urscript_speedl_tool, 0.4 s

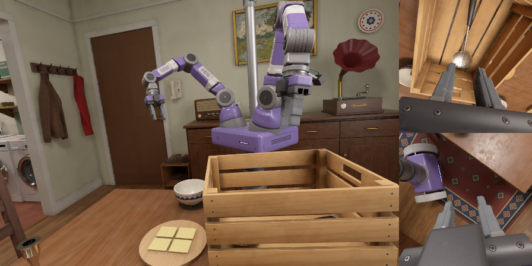R -224 85 1082, 20 93 -31, -85 0 -53, 40. L 252 91 580, -18 98 -12, 13 -10 -99, 34. Camera 418, -2 17 99, 100 9 0

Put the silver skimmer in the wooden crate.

speedl(in_tool([0.000, 0.000, 0.000, 0.00, 0.00, 0.00]), a=5) # right
rq_move(146) # right
speedl(in_tool([0.000, -0.002, -0.009, 0.00, 0.00, 0.00]), a=5) # left
rq_move(162) # left
